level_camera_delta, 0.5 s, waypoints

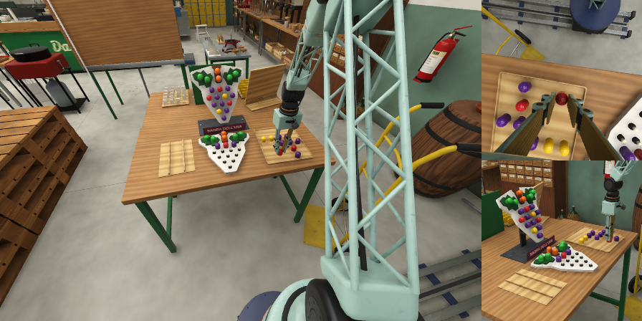R 229 686 795, 0 100 1, -97 0 -23, 33. Camera 1591, 0 70 71, 100 0 0

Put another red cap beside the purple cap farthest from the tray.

R335470515499500500468
